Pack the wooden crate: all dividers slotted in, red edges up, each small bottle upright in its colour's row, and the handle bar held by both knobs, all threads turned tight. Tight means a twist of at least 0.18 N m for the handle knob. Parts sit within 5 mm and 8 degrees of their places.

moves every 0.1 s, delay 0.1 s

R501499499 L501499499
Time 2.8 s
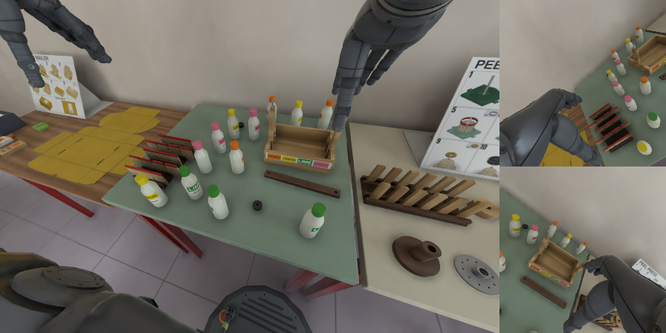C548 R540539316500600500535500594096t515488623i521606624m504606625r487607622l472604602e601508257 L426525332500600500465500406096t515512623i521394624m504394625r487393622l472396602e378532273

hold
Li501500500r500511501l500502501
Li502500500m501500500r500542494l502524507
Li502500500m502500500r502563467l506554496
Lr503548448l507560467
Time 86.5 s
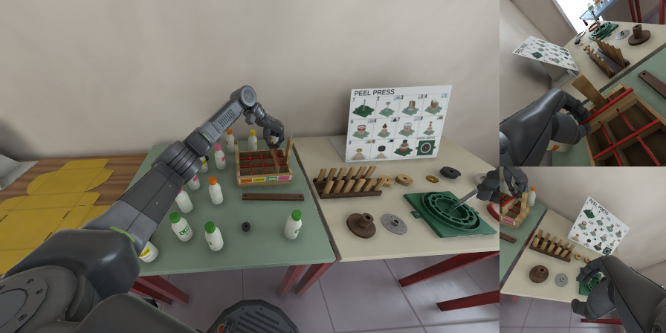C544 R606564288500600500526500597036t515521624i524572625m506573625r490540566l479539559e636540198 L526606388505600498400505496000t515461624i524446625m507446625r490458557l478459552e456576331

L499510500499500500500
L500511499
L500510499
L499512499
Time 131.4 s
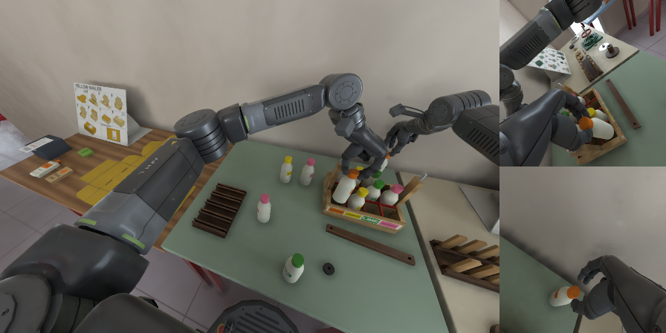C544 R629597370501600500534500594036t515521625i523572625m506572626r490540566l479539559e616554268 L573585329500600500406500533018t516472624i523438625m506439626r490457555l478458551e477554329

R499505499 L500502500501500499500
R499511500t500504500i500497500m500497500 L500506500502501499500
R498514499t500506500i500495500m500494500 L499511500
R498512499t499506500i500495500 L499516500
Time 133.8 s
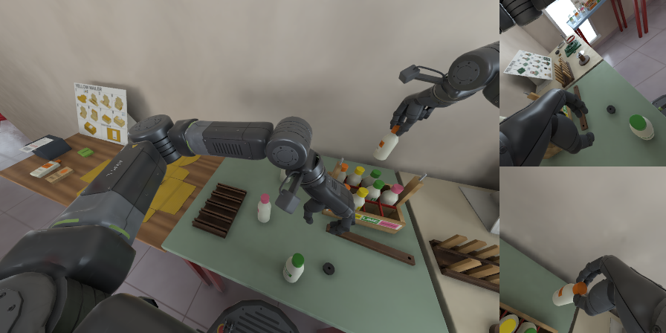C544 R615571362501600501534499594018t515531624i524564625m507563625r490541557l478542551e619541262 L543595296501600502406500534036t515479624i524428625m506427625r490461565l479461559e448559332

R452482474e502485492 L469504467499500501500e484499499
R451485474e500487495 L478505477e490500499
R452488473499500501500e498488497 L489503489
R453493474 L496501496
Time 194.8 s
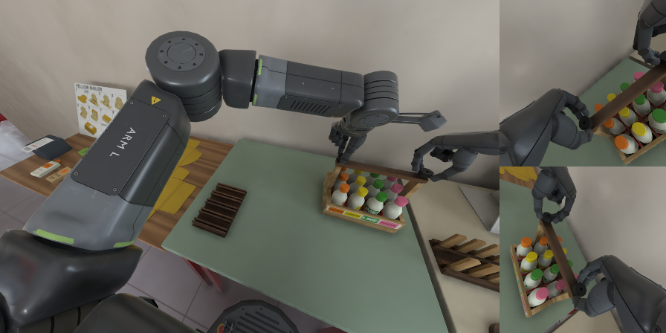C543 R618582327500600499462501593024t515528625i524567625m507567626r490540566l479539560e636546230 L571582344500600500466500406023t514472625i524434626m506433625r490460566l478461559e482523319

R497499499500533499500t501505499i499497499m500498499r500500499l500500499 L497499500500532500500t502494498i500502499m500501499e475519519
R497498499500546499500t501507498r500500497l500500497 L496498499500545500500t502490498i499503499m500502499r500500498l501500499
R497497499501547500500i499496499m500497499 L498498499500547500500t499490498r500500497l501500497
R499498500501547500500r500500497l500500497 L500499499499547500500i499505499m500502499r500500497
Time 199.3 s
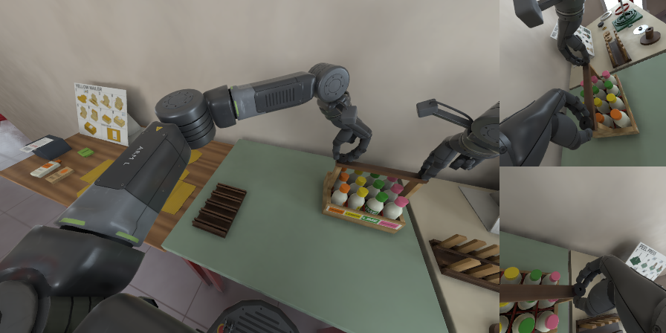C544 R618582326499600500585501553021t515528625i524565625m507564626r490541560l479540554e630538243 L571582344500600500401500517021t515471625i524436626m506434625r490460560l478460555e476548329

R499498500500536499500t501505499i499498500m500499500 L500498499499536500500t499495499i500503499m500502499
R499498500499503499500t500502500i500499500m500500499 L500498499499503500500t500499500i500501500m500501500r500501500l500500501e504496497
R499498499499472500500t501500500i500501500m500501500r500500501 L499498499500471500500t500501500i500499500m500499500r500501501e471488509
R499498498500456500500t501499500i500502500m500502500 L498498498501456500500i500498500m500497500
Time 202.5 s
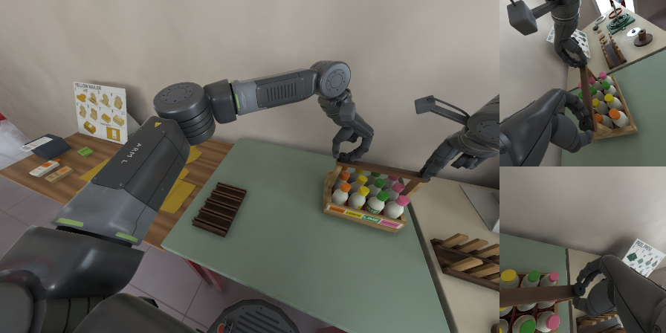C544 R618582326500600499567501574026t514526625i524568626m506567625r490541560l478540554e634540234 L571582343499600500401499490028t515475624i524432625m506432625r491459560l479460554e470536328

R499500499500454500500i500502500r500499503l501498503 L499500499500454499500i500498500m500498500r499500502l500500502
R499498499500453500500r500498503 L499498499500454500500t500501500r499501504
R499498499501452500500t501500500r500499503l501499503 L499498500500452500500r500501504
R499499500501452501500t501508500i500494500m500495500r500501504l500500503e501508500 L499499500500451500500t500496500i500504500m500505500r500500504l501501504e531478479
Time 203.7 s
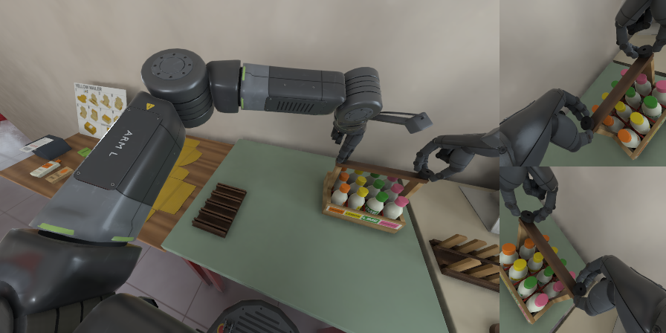C544 R618582326500600499503501600021t514530625i524566626m506566626r490540564l479539558e637549228 L571582344500600500431500428024t515474624i524434626m506435625r490460566l479461560e474530325

R499498500500547499500t503507498r500500497l500500498 L499500498499548499500r500500497
R499498500500547499500 L499500498499547499500r500500497l500500497
R499498500500547499500r500501498l500501498e486485533 L499499498499547499500t501495499r500500497
R499498499500547500500 L499499498499548500500l500499498
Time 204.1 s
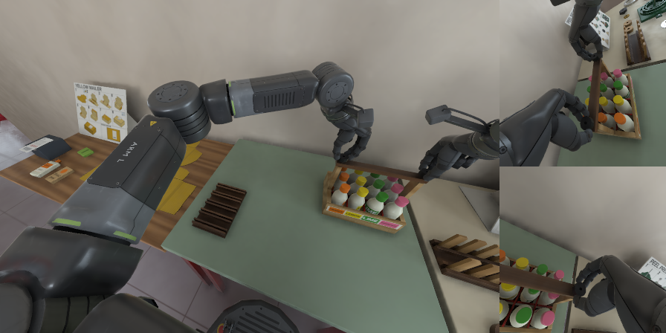C544 R618582326500600500565500576021t515529625i524565626m506565625r490540561l479539555e635545235 L571582344499600500401499487022t515472624i524435626m506436625r490460563l479460556e470542329

R499497499500547500500e481487538 L499499498499547500500
R499498499499543500500t502506499i499498499e479485536 L499500498500543500500t500496499m500503499r500499499
R499497499499514499500t501503500i500499500m500499500e491486512 L498499498500514499500t500498500i500501500m500501500e512498495
R500497499499479499500t500499500i500501500m500501500 L498499498500479499500t499500500i500499500m500499500r500500501l500501501e476491508
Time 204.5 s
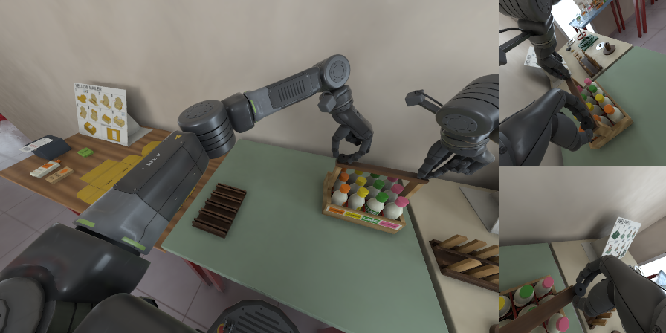C544 R618583326499600501598501522021t515528625i524565626m506565625r490541559l478540554e628540249 L571582344499600500413499549022t515473624i524435626m506436625r490460560l478460554e484549326

R499497499500459500500i500502500m500502500 L497498498500458500500t500501500i500498500m500498500
R499499498500454500500t499499499i500503500m500503500 L498499498500453500500i500497500m500498500
R499499499500452500500t499499500i500503500m500503500e515511465 L499499499500453499500t501502500i500497500m500498500e476471501
R499500499500453500500t500496500i500505500m500504500r500500501l500500501 L499499500500454499500t500503500i500496500m500497500
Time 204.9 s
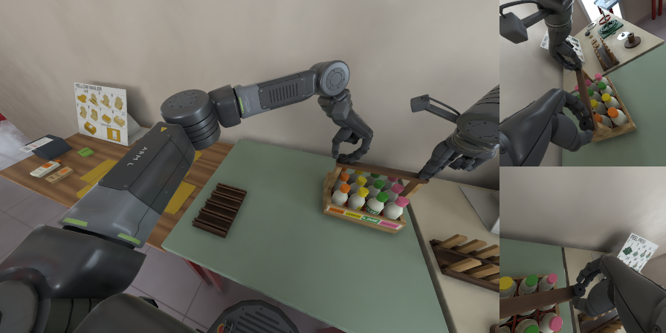C544 R618582326500600500580500560025t515526625i524567626m506567625r490541559l478540554e633541239 L571582343499600499400499508026t515474624i524433626m506434626r490460561l478460555e473543329

R499499500500453500500i500503500r500499503l500500502 L498499500500454499500t500502500i500497500m500497500
R499499499500454500500t500498500r500498503 L499499499500454500500m500497500r500500502l500500502
R499498499500453500500r500499503l500500502e503509486 L499499499500454500500
R499499499500451501500t500504500i500496500m500498500r500501504l501499504 L499498499500452500500t500497500i500504500m500503500r500500504l501500504
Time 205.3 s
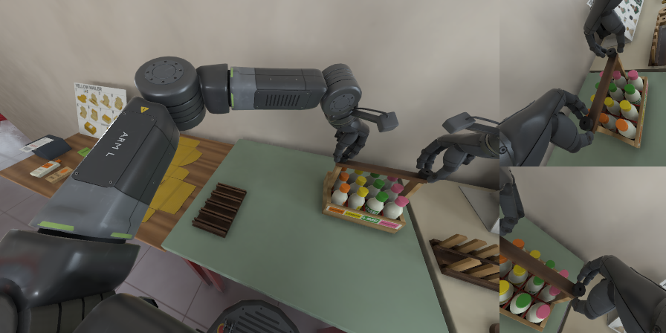C544 R618582326501600499527500596033t515523625i524571626m506570625r490540562l478540555e636545229 L571582343500600499416499446032t515476624i524429626m506430626r490460562l478461556e471530326

R499498500501450501500t500507500i500494500m500495500 L499498499501451500500t500494500i500507500m500506500e535478477
R499499501501451501500i500494500m500495500 L499499500501451500500i500507500e539490479
R498498500501462501500t500506500i500499500m500495500r500500501e497512518 L499498499500461500500t500495500i500507499m500506499e532502486
R498498500501480500500t500501500i499497500m500499500 L498499499500479500500t501498499i500503499m500502499
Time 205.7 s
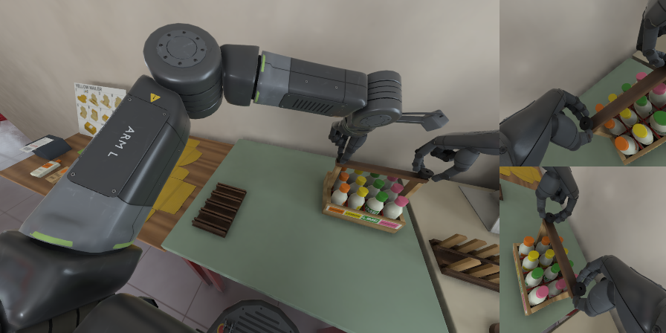C543 R618582327500600500452500588023t515528625i524567626m506566625r490541566l479539559e636550232 L571582344501600500476500403023t514473625i524435626m506435626r490460566l479461560e486522317

R498499499500494500500t501505498i499495498m500499499r500500499l500500499 Lt502493498i499503498m500503498r500500498l500500498
Rt501506498i499494498m500498499r500500497l500500497 Li499502499m500502499r500500497
R498498499500500500500t500508498i500494499m500497499 Li499503499l500500497
R498498499t500506499r500500497l500500498 Li499504499r500500497
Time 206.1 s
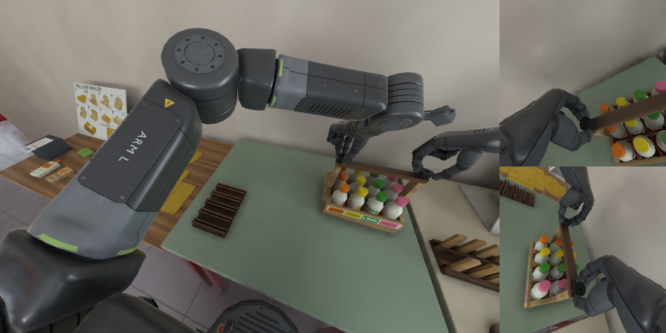C544 R618582326500600500443500582022t515529624i524566626m506565625r490540564l479539557e636551233 L571582344500600500487500401021t515472624i524436625m506435625r490460564l479461558e487522316

R498498499500510500500i499495499m500498500r500500497l500501498 L499499499500511500500m500503499r500500497l500500498e493510509
R498499499500529499500i499496499r500501498 L499499499499529500500l500500498
R498499499500543499500m500498499 L498499499499542500500
R498498499500548500500 L498498498500548499500t500496499m500502499r499499499l500499498
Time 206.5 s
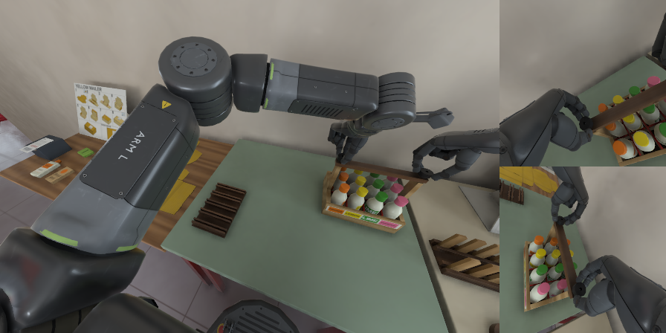C544 R618582326501600500466500594021t513529625i524565626m506565626r490541561l478540555e637549229 L571582344500600499462499408021t516472624i523436625m506436625r491460561l479460555e479527322

R499498499500549501500t503506499 L499499498500549499500t499495499l500499499
R499498500500548500500t503507498i499495499m500497499r499500499 L499499498500548499500i500505499
R498498500500547499500l500500499e494488516 L499498499500547499500m500503499
R498498499500547500500r500501498 L499498499500547499500r500499499
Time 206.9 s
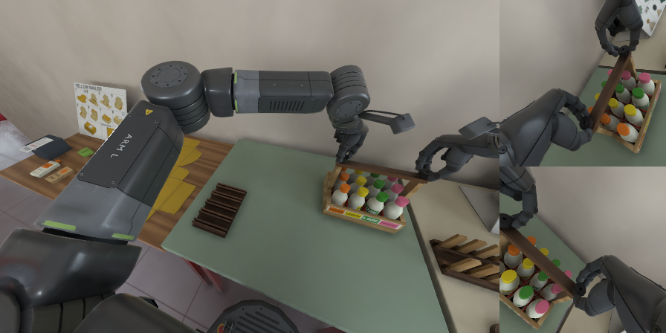C544 R618582326500600500534500594021t514529625i524565626m506565625r490541561l478541555e636546231 L571582343500600500412500453021t515472624i524435626m506435625r490459560l478460554e470537328

R499498499500547500500 L499499499500547500500e509528504
R499498500500547500500 L499499499500547500500t501494499e517521499
R499498500500547499500 L499498499500547500500
R499498499500547499500e480491540 L499498499500547499500
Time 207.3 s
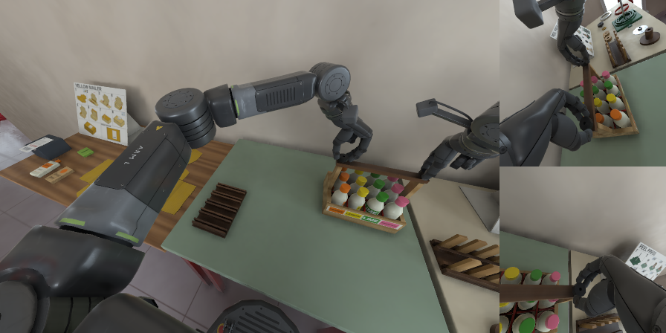C544 R618582326500600500580500560021t514528624i524565626m506565625r490542559l478540554e633542239 L571582343499600500400499509021t515472624i524436625m506435625r490458559l478459554e473545329

R498498499499536500500t501505499i500498499m500499500e483489529 L499499499500536499500t500496499i499502500m500502500
R498498499499503500500t500501500i500499500m500499500 L498498498501503500500t500499500i500501500m500501500
R499498499499471500500t500499500i500501500m500501500 L498498498501471501500t499500500i500499500m500499500e472489509
R499498498500456500500t501499500i500502500m500502500e517505465 L497499499501456500500t499500500i500498500m500497500
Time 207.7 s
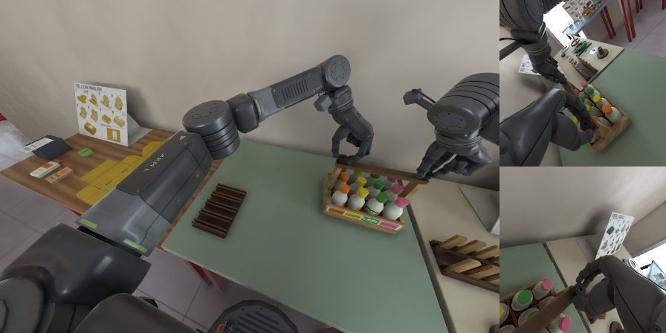C544 R618583326500600500596500529023t514527625i524565626m506565625r490542559l478540554e629540246 L571583343499600500409500542023t515474625i524436626m506436625r490458559l478459554e478547327

R498498499500454500500t500498500i500503500m500503500 L498499499500454499500t500501500i500497500m500497500
R498498499500453500500t500498500i500503500m500503500 L499499499500453499500t501502500i500497500m500497500e481469498
R499500500500453500500t500497500i500504500m500503500 L499499500500454500500t501503500i500497500m500497500
R499499500500454501500i500504500r500500502l500500502 L499499500500455500500i500496500r500500502l500500502
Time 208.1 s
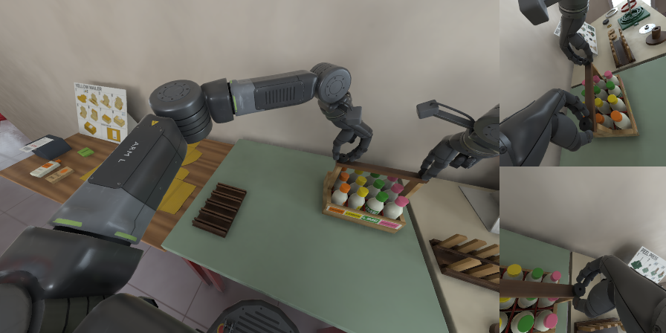C544 R618582327501600499565500576027t514525625i524568626m506568625r490542559l478540554e634542235 L571583343499600500401499486027t515475625i524433626m506432625r490458559l478459554e470539329

R499501499500454501500i500502500r500500503l501498503 L499500499500454500500r500500503l501502503e513466484
R499499500500453501500m500501500r500500503 L499498499500452499500r500499503l501501504
R499499499501452501500t501506500i499493499m500496500r500498505l501499504 L498498500500452500500t500494500i500506500m500504500r500501505l501501504
R499497500501451501500i499492499m500495500l500500503 L499498499500451500500m500505500
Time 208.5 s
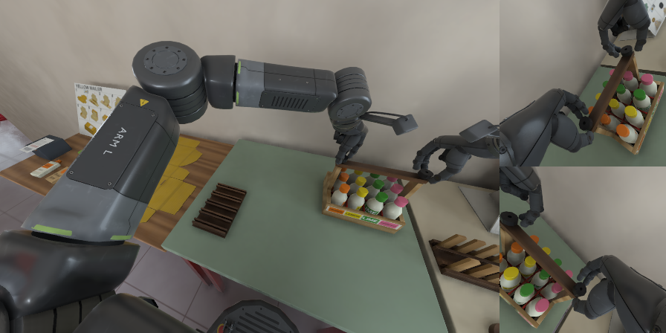C544 R618583326501600499505501600032t514523625i524571626m506570625r490542562l479539557e637547228 L571582343500600499430499429032t515477625i524429626m506430625r490458562l479461557e474525323

R499498500501454500500t500506500i500493500m500495500 L499499499500454500500t500494500i499507500m500505500e537502485
R498499500500483500500t500505500i500499500m500499500 L499499499501482500500t500495500i499502500m500505500e514515501
R498499500500520500500t500503499i500498499m500499499 L498499499500519500500t501496499i499503499m500502499
R497498499500542500500t500506498i499497499m500498499r500501498l501501498 L497499499499542500500t502493498i500504499m500502499r500500497l500500498
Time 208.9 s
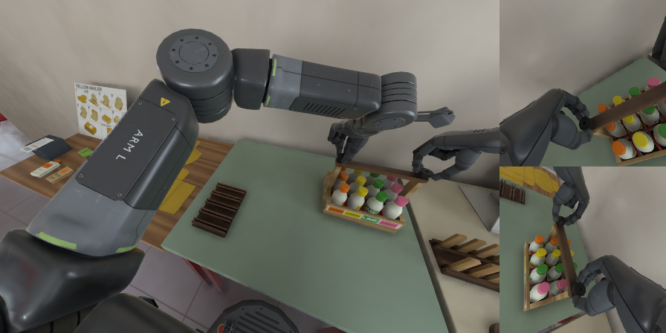C544 R618582327500600500457500590022t515529625i524566626m506566626r490540566l479539560e636549230 L571582343500600500472500404022t514472625i524436626m506435626r490459566l479461560e481525320

R497498499501548500500t501505498i499496499r500500497l501500497 L497499499499549500500t501494498i500503499
R498498500501548500500t502506498i499496499m500496499r500500497l501500497 L498499499500549500500t499495499m500502499r500500497l501500497e473521516
R499498500500548500500t503506499r500500497l500500497 L499499499500548499500t498495499i499504499m500503499r500500497
R499498500500548499500 L499498499500548499500l501499497
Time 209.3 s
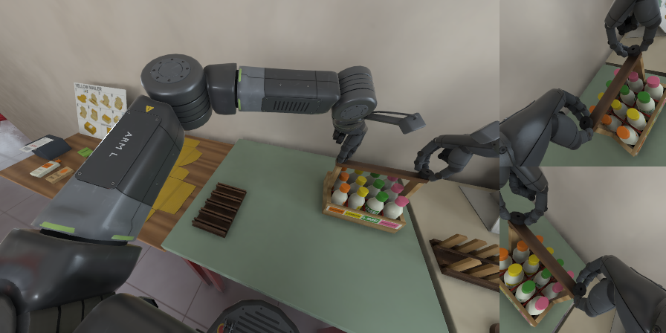C544 R618582326500600500514500599021t514529624i524565626m506566625r490540563l479539557e637547228 L571582343499600500424499435021t516471625i524435626m506434626r490459563l479461557e472531326

R499498500500547499500 L499499500499547499500r500499497
R498498499500547499500r500501498l500501499 L499498500499547499500
R499498499500547500500e485487535 L499498499500547499500t499494498m500502499l500499499
R499498500500547500500 L499499499500547500500
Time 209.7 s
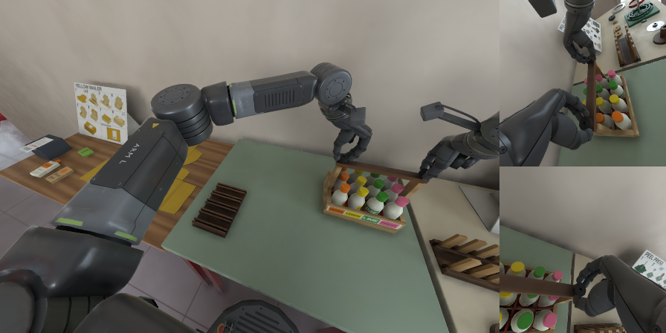C544 R618582326500600500572500569021t515529624i524565625m506565625r490540561l479540555e634543237 L571582343499600499400499497021t515472625i524436626m506435625r490459560l479460555e471544329

R499498499499547499500e479488539 L499499500500547500500
R499498499499527499500t501504500i500498500m500499500e486488522 L499499499t500497500i500502500m500501500
R499498499499492499500t500501500i500501500m500501500 L499498499501492499500t500500501i500501500m500500501
R499498499499465500500t500499500 L498498499501464500500t499500500i500499500m500499500e465490512
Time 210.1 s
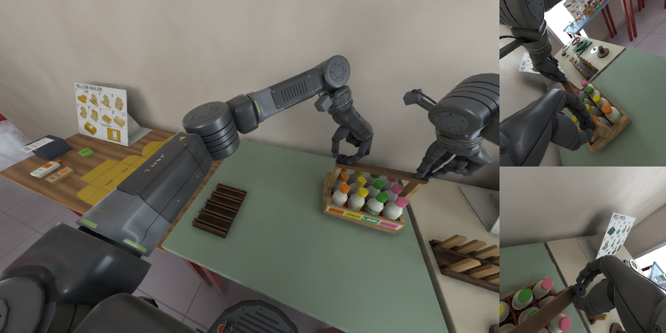C544 R618583326500600500598500519022t514528625i524565625m506565625r491541560l479540554e627539250 L571583343500600499415500552022t516473625i524436626m506435625r490458559l479459554e484549326

R498498499500455500500i500502500m500502500 L498498498501455500500t500501500i500497500m500498500
R499499499500453500500t499498499i500503500m500503500 L499499499500454500500t500502500i500497500m500497500
R499499499500453500500t500498500i500503500m500503500e513510466 L499499499500454499500t500503500i500497500m500497500e484471497
R499499499500454500500t500496500i500503500m500503500r500500501l500500501 L499499500500454499500t500503500i500495500m500496500r500500502l500500502
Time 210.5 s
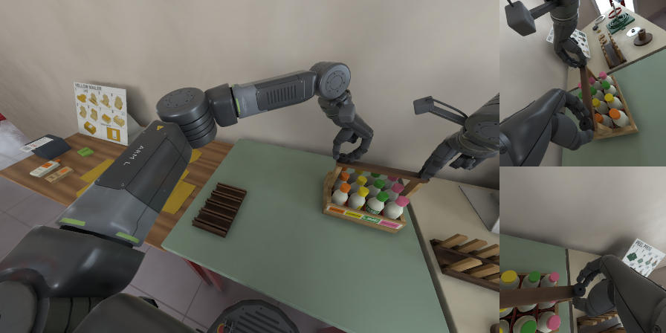C544 R618582326500600499567500574027t515526624i524568625m506568625r491541560l479540554e634542234 L571582343499600500401499490027t515475625i524433626m506432626r490458559l479459554e470539329

R498498500501454500500r500500502l500499502 L498499499500454499500t500502499i500497499m500498499l500500503
R499499499501453500500t500499500l501498503 L498499499499454500500
R499499500500452500500r500500502l501499503 L499499499499453500500r500500502
R499499500500451501500t500507500i500494500m500495500r499499505l500500503 L499498500500451500500t500494500i500505500m500504500r500501505l500501503
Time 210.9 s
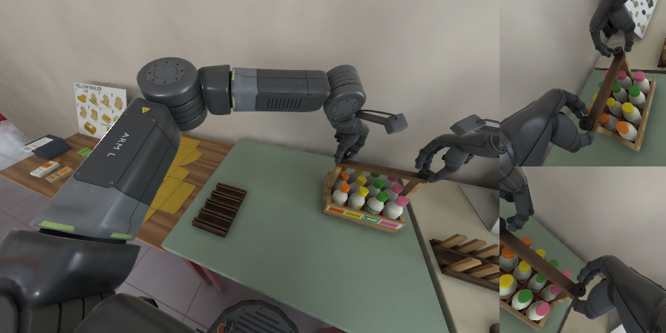C544 R618582326501600500517500599032t515523625i524570626m506570625r491541561l479539556e637546228 L571582343500600500422500438032t515477624i524430625m506430625r490458561l479459556e472530326

R499498500501451501500 L499498500501451500500t500495500i500504500
R499498500501460501500t500506500i500494500m500495500 L499499499500460500500t500495500i500504500m500504500e533501487
R498498500501493500500t500501500i500499500m500499500 L499499498500493500500t500501500i500505500m500504500
R498499499500528499500t500505498i499497499m500498499r500500499 L498500499500527500500m500504500
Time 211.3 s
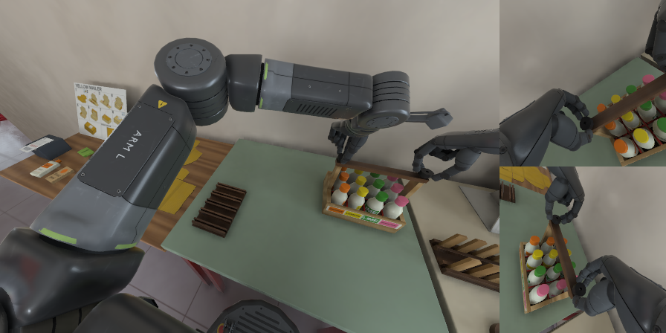C544 R618582327500600500451500587023t515528625i524566626m506566626r490540566l478539559e636550231 L571582343501600500477500403024t515473624i524434625m506433625r490460566l478460559e483527320

R498498498500545499500t500507498i499497499m500498499r500500497l501500497 L496499500500545500500t500501500i500505500m500499500
R497498499500548500500t501507499i499495499m500496499 L497499499499548500500t500497500i499501500m500501500
R498498500501549500500t502506499r500500497 L499499498499549500500t500493499i499503499m500502499r500500498l501500498
R499498500501548500500r500500497l500500498 L500499497500548500500r500500497
